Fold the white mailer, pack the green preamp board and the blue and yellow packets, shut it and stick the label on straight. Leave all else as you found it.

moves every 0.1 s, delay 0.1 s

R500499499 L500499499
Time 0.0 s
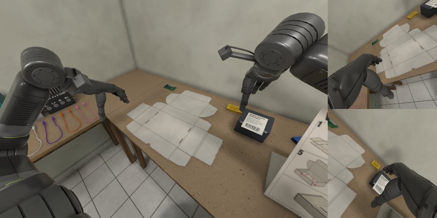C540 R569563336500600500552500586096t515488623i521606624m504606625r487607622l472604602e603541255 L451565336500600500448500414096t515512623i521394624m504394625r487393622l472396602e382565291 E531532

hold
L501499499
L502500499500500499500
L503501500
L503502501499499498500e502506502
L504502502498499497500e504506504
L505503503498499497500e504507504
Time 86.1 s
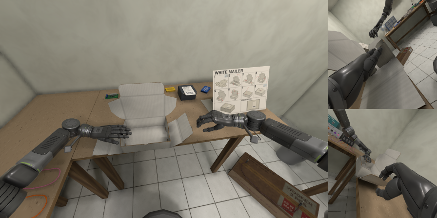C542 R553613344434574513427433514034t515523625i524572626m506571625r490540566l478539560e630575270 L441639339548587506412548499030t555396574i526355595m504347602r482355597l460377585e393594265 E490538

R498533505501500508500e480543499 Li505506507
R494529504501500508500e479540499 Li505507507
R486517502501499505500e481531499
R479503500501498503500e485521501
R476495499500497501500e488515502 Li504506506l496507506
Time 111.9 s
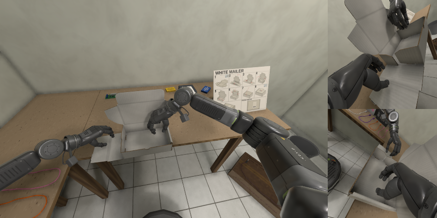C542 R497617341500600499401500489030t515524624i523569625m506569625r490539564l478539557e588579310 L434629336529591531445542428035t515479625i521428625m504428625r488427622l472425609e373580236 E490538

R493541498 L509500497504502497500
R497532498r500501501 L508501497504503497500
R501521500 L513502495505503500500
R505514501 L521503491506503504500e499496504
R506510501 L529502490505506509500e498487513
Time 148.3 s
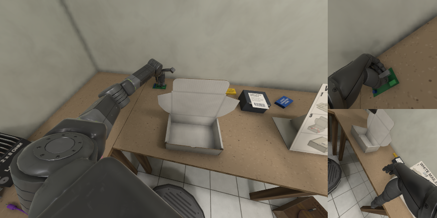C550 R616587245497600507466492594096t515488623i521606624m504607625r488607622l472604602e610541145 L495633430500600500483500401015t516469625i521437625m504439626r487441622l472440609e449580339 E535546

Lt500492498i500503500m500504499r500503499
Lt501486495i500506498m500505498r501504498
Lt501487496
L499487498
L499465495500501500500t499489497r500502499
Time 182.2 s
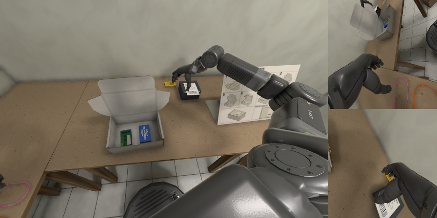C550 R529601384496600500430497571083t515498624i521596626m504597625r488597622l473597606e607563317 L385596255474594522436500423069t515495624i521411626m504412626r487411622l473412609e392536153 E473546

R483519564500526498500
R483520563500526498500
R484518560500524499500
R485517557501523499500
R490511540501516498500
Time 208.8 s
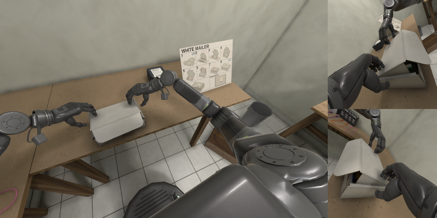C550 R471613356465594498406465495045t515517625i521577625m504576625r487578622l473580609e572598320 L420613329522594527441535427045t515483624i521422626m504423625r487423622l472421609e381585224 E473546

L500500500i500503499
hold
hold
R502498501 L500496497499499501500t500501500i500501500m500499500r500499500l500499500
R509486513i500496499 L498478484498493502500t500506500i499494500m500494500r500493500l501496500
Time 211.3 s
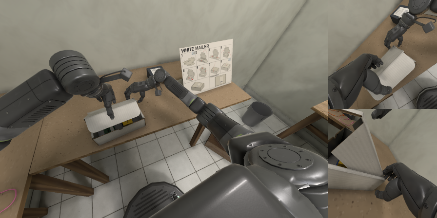C551 R464623371466594498406466493045t515517625i521577626m504576625r487578622l473580609e557597323 L455589326504599486528486405075t515499624i521408625m504408625r487408622l473406607e399563266 E473546

L500524498507500502500
L500517498512500503500
L499513499515500504500
L497512502516500505500
L495512505514500504500
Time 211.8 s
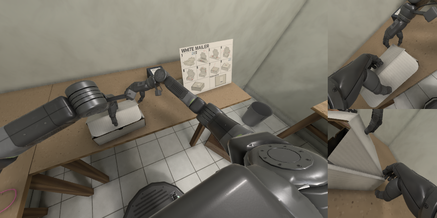C550 R464623371466594498406466493045t515517625i521577626m504576625r487578622l473580609e557597323 L455600326500600500529500404075t515499624i521408625m504408625r487408622l473406607e396571261 E473546

L494512508510500503500i500501501
L493511511506500502500t500499500e497504494
L492510514e498501497
L492510512499500500500t500497501i500501500
L496512506496500498500
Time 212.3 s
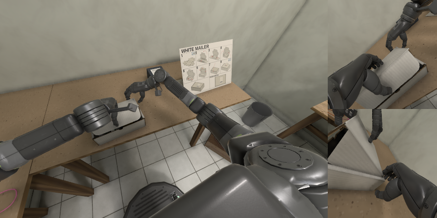C550 R464623371466594498406466493045t515517625i521577626m504576625r487578622l473580609e556597323 L452606332495599516528517405077t515501624i521408626m504408625r487408622l473406607e395575258 E473546

L500511500494500497500t499495501
L502510496492500497500t500493501m500501500r500504500l500503501
L502509495490500498500t500489501i500502500m500503500l500504502
L503508495489500497500t500488500i500503500r500504500
L503507495489500497500t500488500
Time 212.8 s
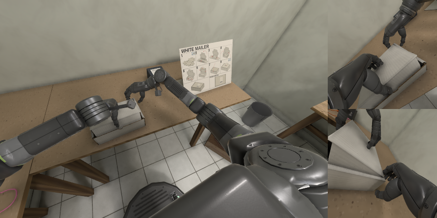C550 R464623371466594498406466493045t515517625i521577626m504576625r487578622l473580609e556597323 L451611333498600506529506404078t516500625i521408625m504406625r487411622l473408608e396576259 E473546

L502507495489500497500t500488501i500505501m500506501
L502507495489501497500t499488501i500507501m500508501l499499500
L502507495488501496500t499489500
L502504496491500497500t499508499i500498499m501500500r500495500l499494498
Ri500500499 Li500496499m500497500l500495498
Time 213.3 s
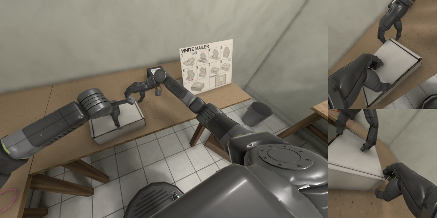C550 R464623371466594498406466493045t515517625i521577626m504576625r487578622l473580609e556597323 L452614330503599490528489405061t515487625i521411626m504411625r487413622l472411609e398575261 E473546

Lm500496500
Li501498500
Ri501500500
R500495500t500502500i501499501m500498500r500497500l500498500 L500499498498501499500m501497500
R499475505t500503500i500500501m500499500l500497500 L498481497498503499500
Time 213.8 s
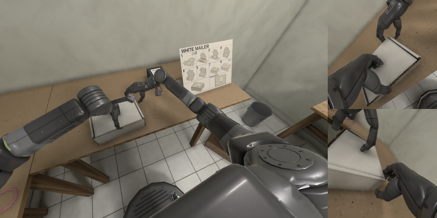C550 R464623371466594498406466493045t515517625i521577625m504576625r487578622l473580609e556597323 L453614330504599486528486405074t515498624i521408625m504409625r487408622l472406607e398575262 E473546

R500453510500501500500t500508499i500497500m500498500 L494464496499508499500m500497501e490479499
R508443509502509501500t501514498i499494499m500496499 L484462491501518497500m500500501
R518449506503519501500t500499500i500498500m500499500 L473475486501527496500i500501500m500502500
R522466507504529501500 L467486483501533495500
R519481510505535502500 L466490484502535495500
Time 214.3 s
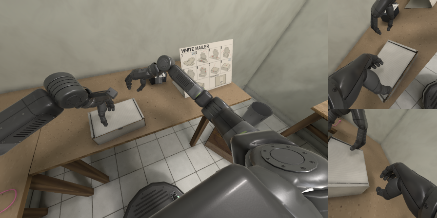C550 R468602375466594506407465508033t515525624i521573625m504573625r487575622l473577609e561591326 L445601326504599485500485401075t515498624i522408625m504407625r487408622l472406607e391569256 E473546

R516493512506537503500m500501500 L466491485502535495500
R515495513506538504500 L466491485502535495500
R515496514506538503500 L466491485501535495500
R515496514506539503500 L466492484501536495500
R515498514507538503500 L467492484502535495500
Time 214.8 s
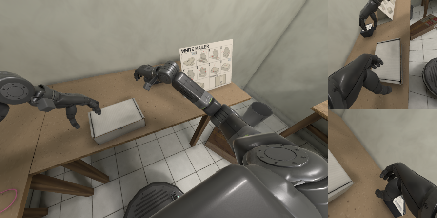C550 R477599383475590535431458558040t515519624i521574625m504574625r487575622l473577609e571596321 L428597319503599485443490419075t515498624i522408625m504408625r487408622l472406607e381568240 E473546

R516500515508539503500 L469492485502533495500
R517503516508538503500 L480494490501522497500
R519507516510538503500
R525519517515533504500 L500499499
R530531519520525504500e500520479
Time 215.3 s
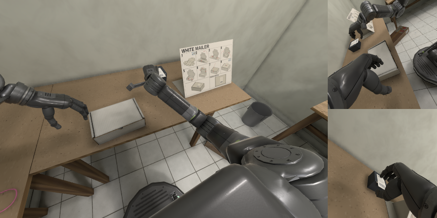C550 R487599392499582557481443580040t515519624i521574625m504574625r487575622l473577609e558607314 L418595314504599486416495446075t515498624i522408625m504408625r487408622l472406607e380568238 E473546

R537535526521505506500e536512481
R541531532521486508500e561501485
R539522532517475508500e565490490
R532515528513473508500e548488493
R524510522508477506500
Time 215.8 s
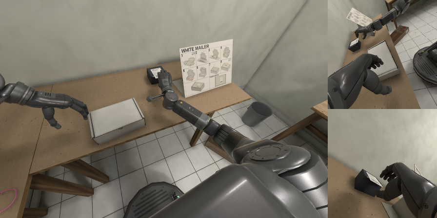C550 R503612407484558580485419556040t515519624i521574625m504574625r487575622l473577609e574611306 L418595314503599486416495445075t515498624i522408625m504408625r487408622l472406607e380568238 E473546

R514508511503486503500
R504503503
hold
R500498499
Rt500502500i500498500m500499500r500498500l500499500
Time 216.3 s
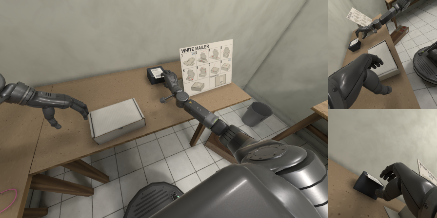C550 R507615411468554578480416550040t515519624i521574625m504574625r487575622l473577609e581609304 L418595315503599486416495445075t515498624i522408625m504408625r487408622l472406607e380568239 E473546

R496502506501504500500t500505500i500495500m500495500r500494500l500496500
R490506514501509500500t500505500i500495500
R486507518500511500500t500505500i500495500m500495500r500494500l500496500
R487505519500509500500t500504500i500495500m500495500r500494500l500496500
R490502518500505500500t500504500i500495500m500495500r500494500l500496500
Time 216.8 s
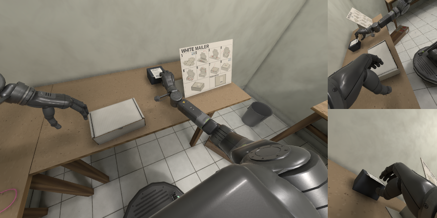C550 R504617417477553581485415551028t515525624i521568625m504569625r487568622l473572609e572612306 L418595315503599486416495445075t515498624i522408625m504408625r487408622l472406607e380568239 E473546

R494500516t500504500i500495500m500495500r500494500l500495500
R498498511t500504500i500495500m500495500r500494500l500495500
Rt500504500i500494500m500495500r500494500l500495500
Rt500504500i500494500m500495500r500494500l500495500
Rt500505500i500494500m500495500r500494500l500495500
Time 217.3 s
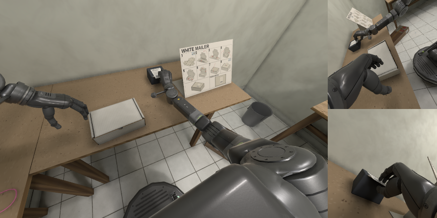C550 R502618423479553582487415551014t515531624i521560626m504561625r487558622l473565609e564611309 L418595314503599486416495445075t515498624i522408625m504408625r487408622l472406607e380568238 E473546

R500499499t500505500i500494500m500495500r500494500l500495500
Rt500505500i500499500m500495500l500495500
Rt499505500i500500499m500495500r500499499l500495500
Rt499505500m500499500l500495500
Rt500506499m500500499l500495500
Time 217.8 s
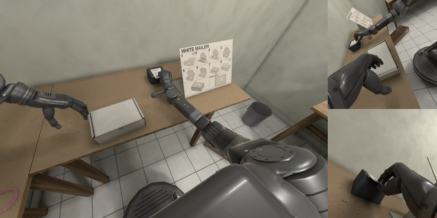C550 R501617423479553582487415551004t515537625i521556626m504556626r487553622l473557609e564611310 L418595315503599486416495445075t515498624i522408625m504408625r487408622l472406607e380568239 E473546

Rt500504499i500498500m500497499r501499500l500495500
Rt501508497i499495499m500494498
Rr501498499
Rr500498499
hold
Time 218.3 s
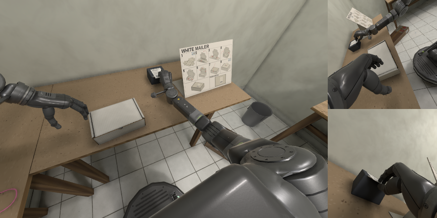C550 R501617423479553582487415551001t515539624i521555625m503556626r488553622l473551609e564611310 L418595315503599486416495445075t515498624i522408625m504408625r487408622l472406607e380568239 E473546

Rt501508497i500496498
R501499500499501500500t501509497i500495498m501494497
R500494502497501499500t501510497
R499489503496500499500t501510497i500494498m501493497
R499485504495500498500t501511496r500498499
R498484505495500498500t501512496r500497499
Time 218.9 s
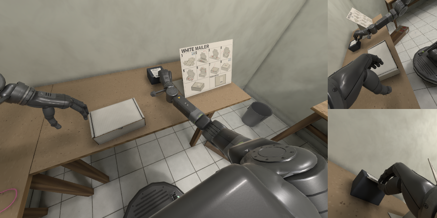C550 R501616424480555581486417553000t515541624i521553625m504554625r487553621l473551609e564609311 L418595315503599486416495445075t515498624i522408625m504408625r487408622l472406607e380568239 E473546

R498483506496500498500t502513495i500495498
R497482505496500499500t502513495i499493497r500499500
R498481506497500499500
R497481506497500499500i499492497
R497482507497500499500
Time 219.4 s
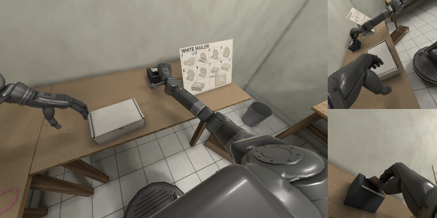C550 R500608427482561577484421559000t515542623i521553625m504553625r487550621l473551609e566602317 L418595314503599486416495445075t515498624i522408625m504408625r487408622l472406607e380568238 E473546

R497481507497500499500
R497481507497500499500
R498479505497500498500
R500474502497500498500e505479513
R501470497497500499500
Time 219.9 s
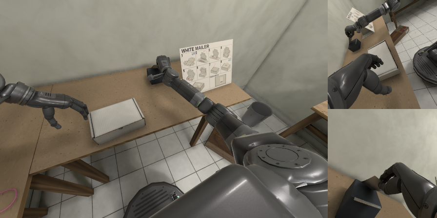C550 R499599430483566573482425563000t515542623i521553625m504553625r487551621l473551609e566595323 L418595314503599486416495445075t515498624i522408625m504408625r487408622l472406607e380568238 E473546

R503467492497500499500
R503472490497499499500
R503482493
R501494497
L500499499
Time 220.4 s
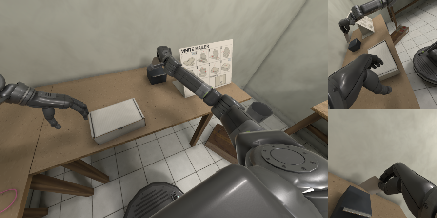C550 R500587428484569570480428567000t515542623i521553625m504553625r487551621l473551609e571587327 L418595314503599486416495445075t515498624i522408625m504408625r487408622l472406607e380568238 E473546

hold
hold
hold
R500498499
Rt501512495i500491496r500499500
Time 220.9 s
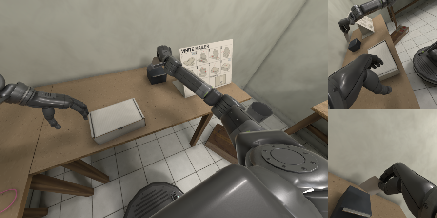C550 R500587428484570570480428567000t515542623i521553625m504553625r487551621l473551609e571587327 L418595314503599486416495445075t515498624i522408625m504408625r487408622l472406607e380568238 E473546

R500498499
R501498499
hold
hold
R487498477501499500500 L502501503t500498500i499503500m500502500r500501500l500506502
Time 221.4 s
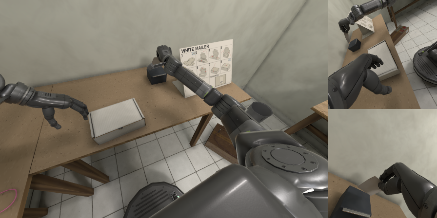C550 R500586428484570570480428567000t516542623i522553624m504553625r487550621l473551609e571587327 L418595314503599486416495445075t515498624i522408625m504408625r487408622l472406607e380568238 E473546

R474498456502498499500e501513493 L503504507t500493500i499509500m500507500r500506500l500512502
R467499443503497499500e499516491 L504506510t500488500i500513500m500512500r500511500l500516501
R468499443503497499500e496515491 L504505510t500488500i500513500m500512500r500511500l500512500
R468499443502497499500e492516491 L504505510t500489500i500512500m500512500r500512500l500509500
R467500443502496499500e487516492 L504505510t500490500i500510500m500512500r500512500
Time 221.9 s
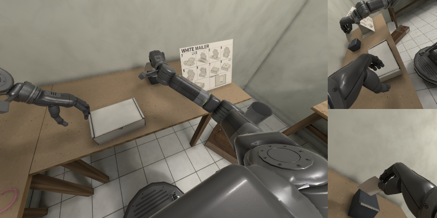C550 R489586409482567572477426563000t516542623i522553624m504553625r487550621l473551609e571592323 L419597318503599486416495445052t515487624i521421625m504419625r487418622l472423609e382569242 E473546

R467499443502496499500e484516493 L504506510t500491500i500505500m500505500r500506500
R467499444503497499500e480516493 L504505510t500497500i500503500m499504500r500505500
R468499444503497499500e477515492 L504505510t500497500
R468500444502497499500e474515491 L504505510t500497500i500502500m500502500
R468499443502496499500t501511496r501499500e471515491 L505505510t500498500i500501500
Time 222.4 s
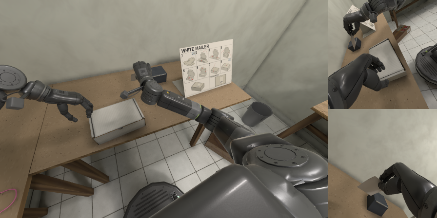C550 R472586381479564574473424559000t516542623i522553624m504553625r487550621l473551609e563601319 L421600324503599485416495445032t515477625i521431625m504430625r487429622l472428610e385569246 E473546

R468499444502496499500e469514490 L505505510i500499500
R468499444502496499500e466513488 L505505510i500499500
R468498445503497499500e464512486 L504504510
R468499444503497499500e462511484 L504505510
R470499448502497499500e464509484 L504504509
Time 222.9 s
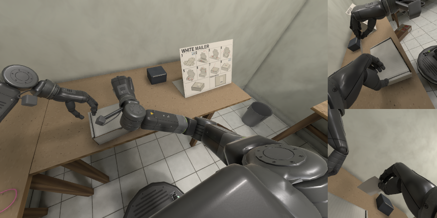C550 R455586353476562575468422554000t516542623i522553624m504553625r488549621l473551609e547608314 L423603329503599486416495445029t515475625i521431625m504431625r487430622l472428610e388570251 E473546

R481499466e477505489 L503503506
R493499486e491502496 L502501502
hold
hold
hold
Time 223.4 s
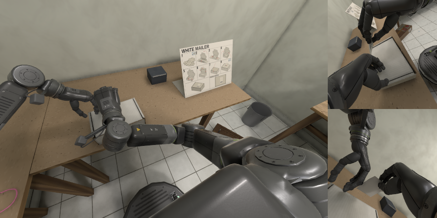C550 R447586339474561575466422552000t516542623i522553624m504553625r488549621l473551609e537610309 L424605332503599486416495445029t515475625i521431625m504431625r487430622l472428610e390570254 E473546

hold
hold
R502499500
hold
hold
